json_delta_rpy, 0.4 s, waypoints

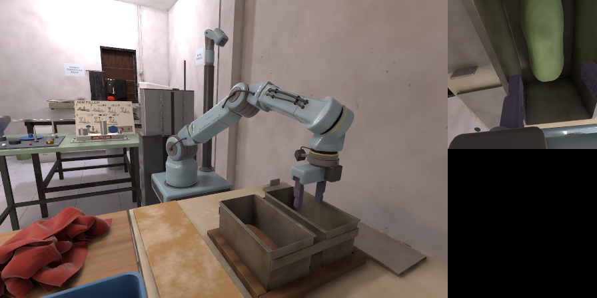R 704 128 112, 0 1 -100, -3 -100 -1, 58. Base. Camera 1036 -329 354, -84 48 -24, 48 88 4

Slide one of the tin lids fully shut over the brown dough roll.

{"arm": {"position": {"x": -3.2, "y": 32.4, "z": 23.8}, "rotation": {"roll": -0.1, "pitch": 0.3, "yaw": -25.0}, "grip": 0.41}, "base": {"forward": 0.0, "left": -0.1, "turn_left": 0.0}}
